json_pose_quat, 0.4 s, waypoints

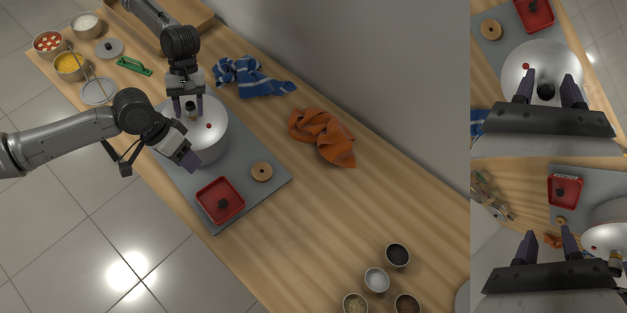R 449 -50 236, 48 21 -85, -87 -1 -49, 42. L 318 64 185, 42 -35 -84, -65 -76 -1, 46. Base. Camera 805 -232 959, -35 32 -88, 71 71 -2
{"right": {"position": [0.449, -0.050, 0.236], "rotation": [0.250, -0.704, 0.656, -0.105], "gripper": 0.042}, "left": {"position": [0.318, 0.064, 0.185], "rotation": [0.095, 0.900, -0.332, 0.266], "gripper": 0.046}, "base": [0.000, 0.000, 0.000]}

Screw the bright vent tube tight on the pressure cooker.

{"right": {"position": [0.448, -0.050, 0.235], "rotation": [0.250, -0.704, 0.656, -0.104]}, "left": {"position": [0.306, 0.082, 0.238]}}
